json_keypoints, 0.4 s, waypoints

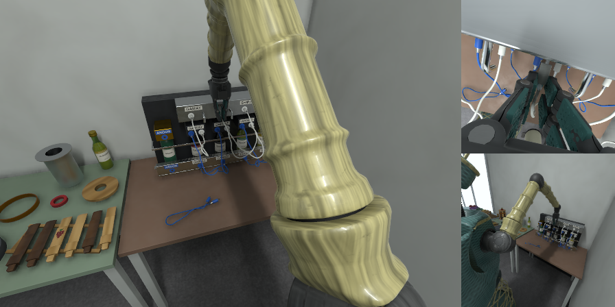R 773 -594 341, 4 -3 -100, -43 -90 1, 14. Base. Head -42 37. Camera 115 -59 762, 59 -53 -60, -67 -74 0
{"arm": {"points": [767.8, -590.2, 461.0, 779.9, -578.8, 340.9, 765.3, -609.0, 341.3]}, "base": [0.0, 0.0, 0.000], "head": [-0.734, 0.646]}

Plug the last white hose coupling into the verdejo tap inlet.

{"arm": {"points": [773.9, -593.5, 461.5, 785.3, -588.8, 341.7, 776.6, -606.8, 341.8]}, "head": [-0.732, 0.646]}
